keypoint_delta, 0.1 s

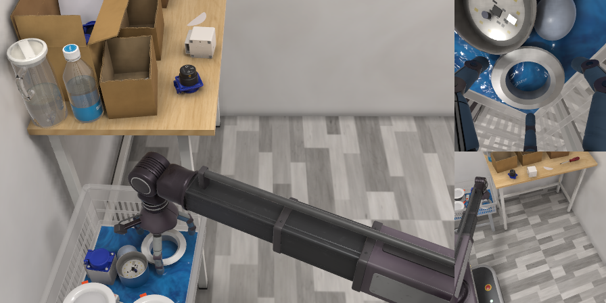R -193 1100 769, -1 100 0, 4 0 100, 126, tips 0 -71 147, 61 36 146, -61 36 146. Camera 1507, -3 72 70, 100 4 0

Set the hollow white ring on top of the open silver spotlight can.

R500501500500500504500500495t500502500i499499500m501499500
